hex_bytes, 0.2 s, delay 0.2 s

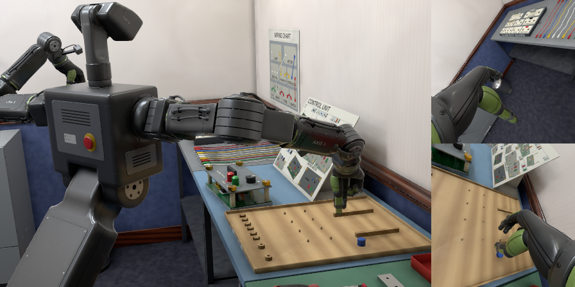R 293 482 1179, -1 100 -1, 29 1 96, 31, tips 15 24 124, 24 70 126, 6 69 125, -10 40 66, -21 39 59. L -535 257 1849, 0 100 0, -31 0 -95, 96, tips 15 12 123, 21 -106 124, 4 -106 125, -13 -107 122, -28 -104 102. Base. Camera 579, -1 25 97, 100 5 0

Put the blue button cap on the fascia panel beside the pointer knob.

7A87BB8C880980280CAC58008008008008008008008008008008008008008008008038057FD800800800000800800800800800800800800800800800800800800800800800800
